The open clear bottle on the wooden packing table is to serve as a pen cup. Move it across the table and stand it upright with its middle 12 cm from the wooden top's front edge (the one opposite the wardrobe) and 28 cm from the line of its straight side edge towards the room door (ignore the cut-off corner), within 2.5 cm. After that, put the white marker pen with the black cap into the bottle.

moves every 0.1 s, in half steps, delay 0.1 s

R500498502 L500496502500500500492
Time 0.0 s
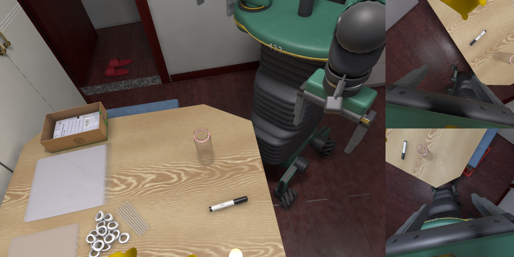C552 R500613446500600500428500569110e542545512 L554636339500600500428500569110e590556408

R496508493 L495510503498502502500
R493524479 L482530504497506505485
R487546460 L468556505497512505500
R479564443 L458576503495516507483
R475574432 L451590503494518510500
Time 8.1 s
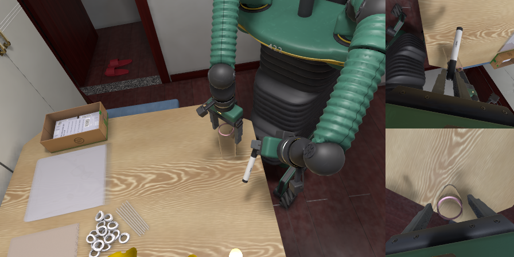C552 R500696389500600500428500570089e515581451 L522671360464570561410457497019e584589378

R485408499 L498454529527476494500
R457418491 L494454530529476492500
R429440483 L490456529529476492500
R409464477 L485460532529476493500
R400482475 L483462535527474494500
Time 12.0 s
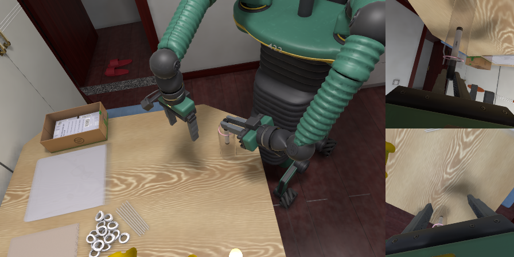C552 R467674380500600500428500570089e502594450 L500681390432534565430500428019e581594377

hold
hold
hold
hold
L500498502500500500515
hold
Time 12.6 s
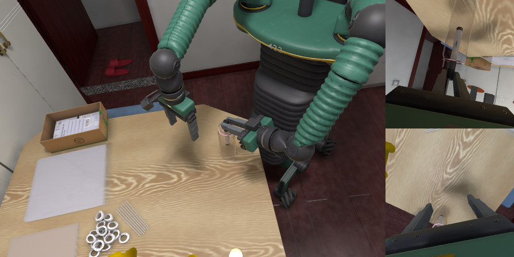C552 R467674380500600500428500570089e502594450 L500682390432534565430500428019e581595377

hold
hold
L504486499500500500540
L511470493500500500540
L522456481500500500532
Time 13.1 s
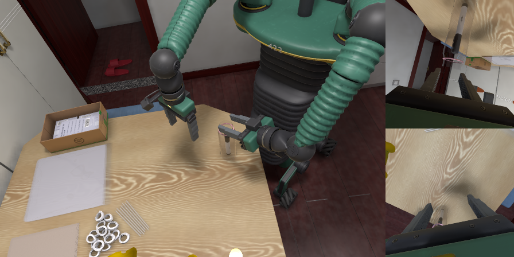C552 R467674380500600500428500570089e502594450 L500680389432534565430500428055e581594377

L538446467
L550446456
L555450451
L549456454
L539466465
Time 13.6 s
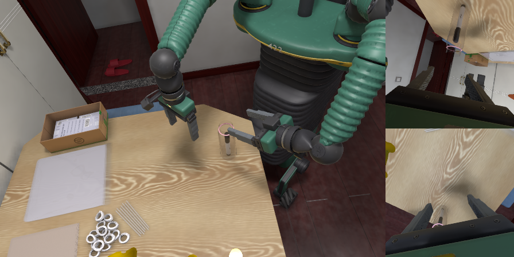C552 R467674380500600500428500570089e502594450 L512668379432534565431500428080e588587378

L524476480
L509488494
hold
hold
hold
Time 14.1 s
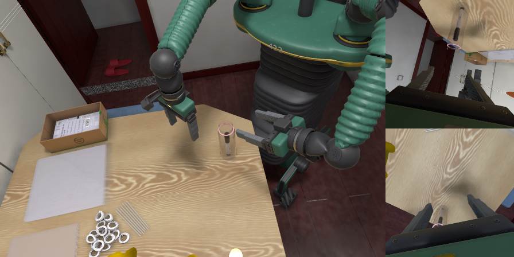C552 R467674380500600500428500570089e502594450 L516664374432534565430500428080e592585378

hold
hold
L501496504
hold
L501498504
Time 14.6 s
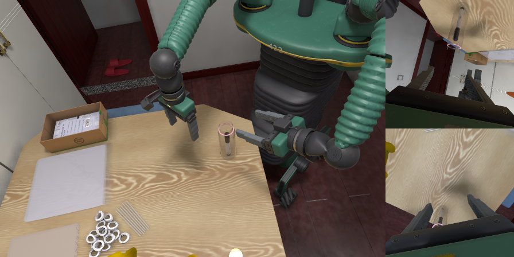C552 R467674380500600500428500570089e502594450 L516664374432534565430500428080e592585377

L501498504
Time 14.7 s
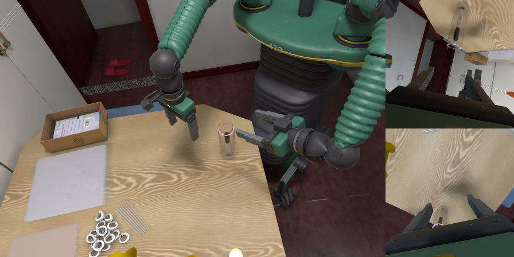C552 R467674380500600500428500570089e502594450 L516664374432534565430500428080e592585378

hold
hold
hold
hold
hold
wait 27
done
